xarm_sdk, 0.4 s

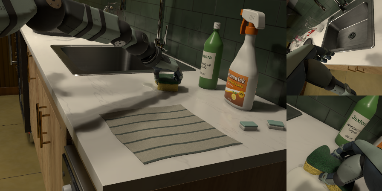R 753 -461 930, 43 4 -90, 51 -83 20, 38, tips 13 13 105, 17 64 105, 3 62 106, -11 64 103. L 560 -50 1177, 0 0 -100, -100 0 0, 81, tips 13 10 103, 18 -89 104, 3 -89 105, -11 -90 102. Camera -187 -701 1212, 89 30 -33, 35 -93 8
right.set_servo_cartesian([752.9, -461.0, 930.1, 167.3, -22.1, 36.6])
right.set_gripper_position(397)
right.move_thumb(13.3, 13.0, 104.9)
right.move_index(17.2, 64.0, 105.4)
right.move_middle(3.4, 62.5, 105.5)
right.move_ring(-10.8, 63.7, 102.8)
left.set_servo_cartesian([559.7, -50.0, 1177.0, 179.9, 0.1, -90.0])
left.set_gripper_position(850)
left.move_thumb(12.6, 10.3, 103.3)
left.move_index(17.8, -89.0, 104.3)
left.move_middle(3.4, -89.5, 105.3)
left.move_ring(-10.6, -90.1, 102.1)

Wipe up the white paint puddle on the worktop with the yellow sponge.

right.set_servo_cartesian([736.0, -429.6, 927.1, 167.7, -22.0, 36.5])
right.set_gripper_position(239)
right.move_thumb(12.6, 21.8, 104.1)
right.move_index(17.2, 59.7, 104.9)
right.move_middle(3.5, 59.3, 104.9)
right.move_ring(-10.8, 63.5, 102.2)
left.set_servo_cartesian([560.3, -49.9, 1176.9, 180.0, 0.1, -90.0])
